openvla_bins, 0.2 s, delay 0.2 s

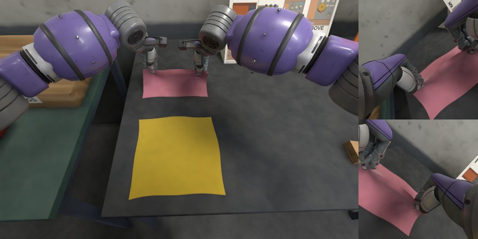R 66 -176 595, 0 58 82, -7 -81 58, 0, tips 15 33 124, 20 46 124, 4 45 124, -13 47 122. L -93 -182 589, 0 58 82, -11 81 -57, 0, tips 15 -35 124, 22 -48 125, 4 -47 123, -12 -47 122. Base. Head 0 54. Camera 445, 0 -59 -81

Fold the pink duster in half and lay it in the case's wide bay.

128 119 112 128 128 128 0 128 128 128 128 128 128 128 128 128 128 128 128 128 118 111 128 128 128 0 128 128 128 128 128 128 128 128 128 128 128 128 128 128 128 128 128
